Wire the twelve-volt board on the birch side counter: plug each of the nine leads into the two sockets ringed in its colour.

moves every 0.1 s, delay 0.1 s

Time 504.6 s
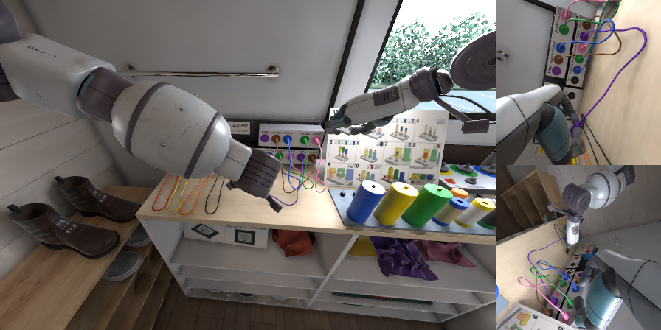C535 R571550361506576564400500509014t524534633i526582635m508555593e667525244 L488595361442574535458510410001t524457633i527428635m509444578e407499314 E500535

L509487511503518493500t503482491i503516490e471491483
L510490512502518493500
L510491514501518493500
L511493517501518493500t504485493i494514491
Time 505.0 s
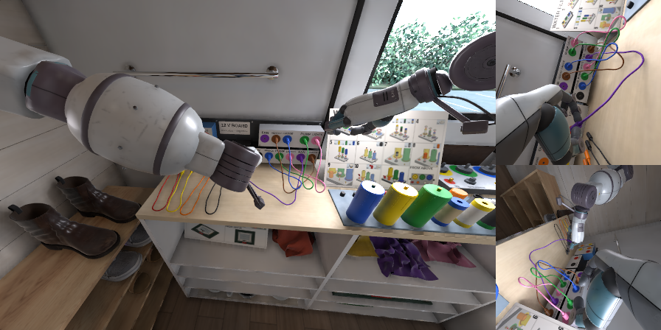C535 R571550361506576564400500509014t524534633i526582635m508555593e667526244 L492590366460577550438518423000t522455632i536430634m509444578e395498308 E500535

L512495518501518492500e475511489
L513496518501519492500t507487494
L513495519500519492500
L513496520500519492500t508487494i492514491
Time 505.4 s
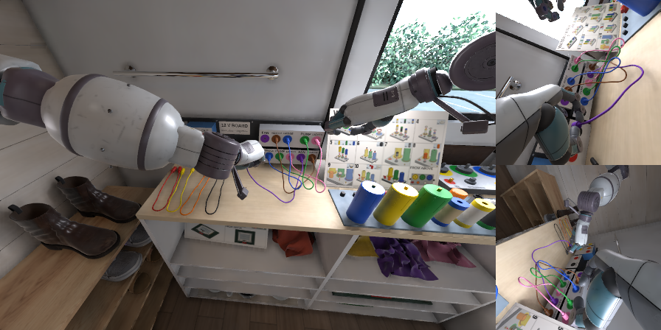C535 R571550361506576564400500509014t524534633i526582635m508555593e667525244 L498587373481579559423525441000t520453631i538431634m509444578e385502304 E500535

L513496520499518492500
L513497520499518492500t509487493i494516489e490511497
L514496521499519492500
L513497521498519492500i501517489
